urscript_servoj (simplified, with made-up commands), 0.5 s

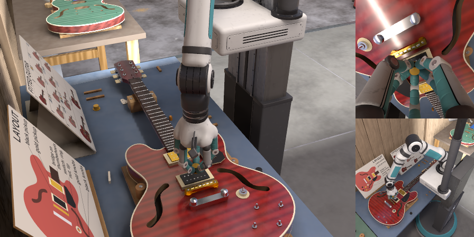R joints -57 44 109 0 27 138, 326 415 125, 0 -1 -100, 17 -99 1, 15, tips 0 -16 146, 15 -5 146, 9 12 146, -9 12 146, -15 -5 146. Torso joints 884. Base. Camera 634 1133 802, -29 -78 -56, -93 36 -3
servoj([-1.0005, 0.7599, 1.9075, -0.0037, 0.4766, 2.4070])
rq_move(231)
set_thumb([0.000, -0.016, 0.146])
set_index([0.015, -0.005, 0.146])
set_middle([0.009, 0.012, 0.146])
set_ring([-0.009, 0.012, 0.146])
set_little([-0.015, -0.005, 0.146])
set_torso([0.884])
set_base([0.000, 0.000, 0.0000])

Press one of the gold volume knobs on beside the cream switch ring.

servoj([-1.2279, 0.8778, 1.6761, 0.0078, 0.5896, 2.6793])
rq_move(255)
set_thumb([0.000, -0.008, 0.141])
set_index([0.004, -0.001, 0.140])
set_middle([0.003, 0.003, 0.140])
set_ring([-0.002, 0.003, 0.140])
set_little([-0.005, -0.002, 0.141])
